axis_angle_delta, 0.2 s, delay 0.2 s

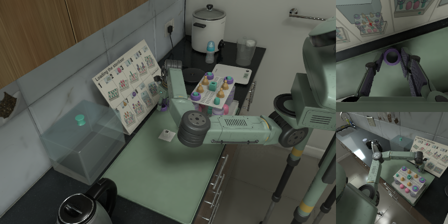R 750 -209 894, 24 -14 -96, -49 -87 0, 42. Base. Camera 461 786 1701, 20 -75 -64, -97 -24 -2

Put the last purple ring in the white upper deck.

position: -1.0 0.5 6.9; rotation: 0.17 0.64 -0.75 0.7; gripper: 3.6
base: 0.0 0.0 0.0
